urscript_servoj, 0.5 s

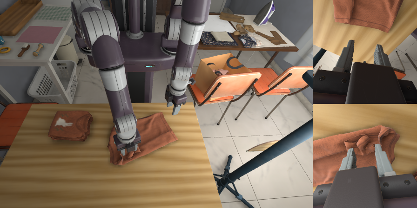R joints -22 56 13 85 0 25 1, 471 -28 854, 0 0 -100, 36 -93 0, 41. L joints -3 15 38 123 -2 3 -64, 304 177 923, 1 0 -100, -93 -36 -1, 43. Torso joints 772. Base. Camera 759 20 1528, -62 11 -78, 7 99 8
servoj([-0.3754, 0.9761, 0.2313, 1.4913, -0.0066, 0.4429, 0.0128]) # right
rq_move(143) # right
servoj([-0.0538, 0.2610, 0.6718, 2.1461, -0.0347, 0.0536, -1.1088]) # left
rq_move(137) # left
set_torso([0.772])
set_base([0.000, 0.000, 0.0000])

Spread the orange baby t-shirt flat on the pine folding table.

servoj([-0.3772, 1.0586, 0.2365, 1.4270, -0.0072, 0.4205, 0.0152]) # right
rq_move(151) # right
servoj([-0.0536, 0.2612, 0.6716, 2.1461, -0.0340, 0.0536, -1.1096]) # left
